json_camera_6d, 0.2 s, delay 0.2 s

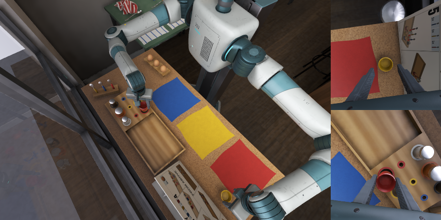R -131 -24 909, 0 42 91, -99 -9 5, 52. L 296 394 679, 0 42 91, -77 58 -27, 66. Base. Camera 892, -1 -42 -91
{"right": {"position": [-0.131, -0.024, 0.909], "rotation": [-0.105, 0.902, -0.420, -0.994, -0.094, 0.047], "gripper": 0.052}, "left": {"position": [0.296, 0.394, 0.679], "rotation": [0.635, 0.700, -0.327, -0.773, 0.576, -0.267], "gripper": 0.066}, "base": [0.000, 0.000, 0.000]}

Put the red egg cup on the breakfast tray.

{"right": {"position": [-0.131, -0.022, 0.912], "rotation": [-0.096, 0.900, -0.426, -0.995, -0.088, 0.039], "gripper": 0.049}, "left": {"position": [0.296, 0.394, 0.680], "rotation": [0.635, 0.700, -0.328, -0.773, 0.576, -0.268], "gripper": 0.066}, "base": [0.000, 0.000, 0.000]}
